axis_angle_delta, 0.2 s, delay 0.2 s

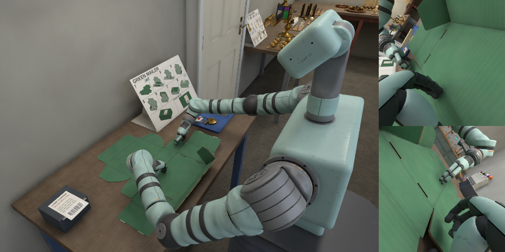R 582 -173 10, 16 27 -95, -7 96 26, 29, tips 13 11 90, 13 69 91, 5 37 62. L 528 59 14, 14 -1 -99, 0 100 -1, 70, tips 12 2 104, 15 -81 105, 3 -80 105. Base. Camera 21 599 804, 44 -68 -58, -84 -55 0

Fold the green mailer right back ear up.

right position: 0.1 1.5 -0.1; rotation: -0.89 0.15 -0.43 0.2; gripper: 3.1; thumb: 0.0 -0.2 0.0; index: 0.0 0.0 0.0; middle: 0.0 0.0 0.0
left position: 0.0 0.2 -0.9; rotation: 0.92 0.38 0.05 0.6; gripper: 6.8; thumb: 0.1 -0.2 0.0; index: 0.2 0.2 0.1
base: 0.0 0.0 0.0
